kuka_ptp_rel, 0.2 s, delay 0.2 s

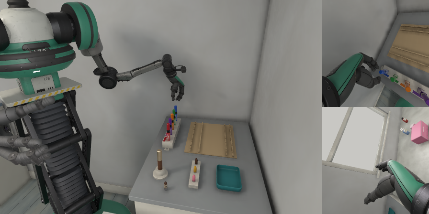R joints 0 0 4 121 36 -40 80, 535 -148 435, 59 79 17, 79 -53 -31, 96, tips 15 -12 123, 21 106 124, 4 106 125, -13 107 122, -28 104 102. L joints -13 18 47 107 7 -96 48, 232 580 169, -1 -28 -96, -3 -96 28, 23, tips 15 -28 124, 24 -66 126, 6 -66 125, -10 -40 66, -22 -39 60. Torso joints 446. Base. Camera 931 -231 610, -65 64 -42, 71 70 -4

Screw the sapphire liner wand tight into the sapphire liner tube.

L: PTP_REL {A1 -0.42, A2 -0.63, A3 -0.58, A4 -0.71, A5 -0.82, A6 1.59, A7 0.30}
L: GRIP(23.3)
